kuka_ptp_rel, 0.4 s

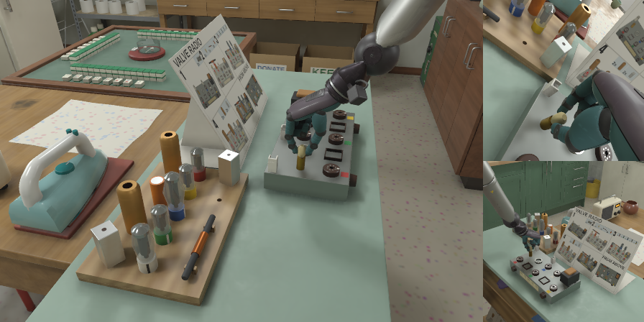R joints 49 50 25 111 -16 -9 -21, 518 -172 100, 0 0 -100, 100 -1 0, 4, tips 15 34 124, 16 61 125, 7 45 70, -10 41 63, -21 41 56. Torso joints 755. Base. Camera 476 513 525, 21 -80 -56, -97 -24 -1

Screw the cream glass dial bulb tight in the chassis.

GRIP(10.6)
SET_thumb({thumb_x -7.0, thumb_y -10.6, thumb_z 1.6})
SET_index({index_x 3.4, index_y 10.5, index_z 1.2})
